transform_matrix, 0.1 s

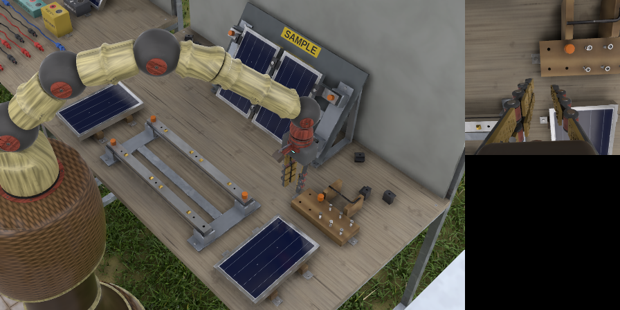R 617 -451 120, -1 3 -100, 1 -100 -3, 28. Base. Camera -291 -1207 1475, 45 51 -73, 75 -66 0
matrix: 1.000 0.007 -0.012 0.617 0.007 -1.000 0.025 -0.451 -0.012 -0.025 -1.000 0.120; gripper: 0.028
base: 0.000 0.000 0.000

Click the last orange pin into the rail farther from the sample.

matrix: 1.000 0.007 -0.006 0.658 0.007 -1.000 0.008 -0.485 -0.006 -0.008 -1.000 0.117
